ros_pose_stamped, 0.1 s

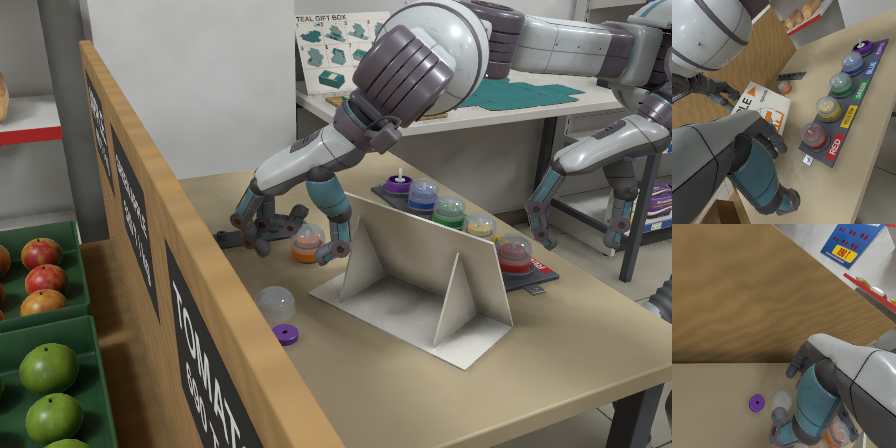R 1004 64 116, 1 -2 -100, 80 -60 2, 34, tips 23 20 140, 23 96 142, 8 54 93. L 616 143 106, 5 11 -99, -87 50 1, 64, tips 21 -16 153, 30 -100 154, 6 -100 154. Base. Camera 1241 702 477, -38 -82 -43, -91 41 1
right_pose: {position: {x: 1.0035, y: 0.0636, z: 0.1157}, orientation: {x: 0.894, y: 0.447, z: 0.000, w: 0.011}}
right_gripper: {position: 0.0344}
right_thumb: {thumb_x: 0.0232, thumb_y: 0.0203, thumb_z: 0.1399}
right_index: {index_x: 0.0229, index_y: 0.0960, index_z: 0.1423}
right_middle: {middle_x: 0.0083, middle_y: 0.0542, middle_z: 0.0933}
left_pose: {position: {x: 0.6161, y: 0.1426, z: 0.1056}, orientation: {x: -0.500, y: 0.864, z: 0.035, w: 0.050}}
left_gripper: {position: 0.0642}
left_thumb: {thumb_x: 0.0211, thumb_y: -0.0155, thumb_z: 0.1533}
left_index: {index_x: 0.0298, index_y: -0.1000, index_z: 0.1544}
left_middle: {middle_x: 0.0058, middle_y: -0.1003, middle_z: 0.1545}
base: {forward: 0.0000, left: 0.0000, turn_left: 0.000}

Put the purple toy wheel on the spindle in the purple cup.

right_pose: {position: {x: 1.0159, y: 0.0659, z: 0.0617}, orientation: {x: 0.904, y: 0.428, z: 0.008, w: 0.015}}
right_gripper: {position: 0.0285}
right_thumb: {thumb_x: 0.0242, thumb_y: 0.0253, thumb_z: 0.1339}
right_index: {index_x: 0.0249, index_y: 0.0920, index_z: 0.1353}
right_middle: {middle_x: 0.0091, middle_y: 0.0541, middle_z: 0.0930}
left_pose: {position: {x: 0.6155, y: 0.1424, z: 0.1050}, orientation: {x: -0.500, y: 0.864, z: 0.034, w: 0.049}}
left_gripper: {position: 0.0641}
left_thumb: {thumb_x: 0.0210, thumb_y: -0.0157, thumb_z: 0.1533}
left_middle: {middle_x: 0.0058, middle_y: -0.1002, middle_z: 0.1545}
base: {forward: 0.0000, left: -0.0001, turn_left: 0.000}
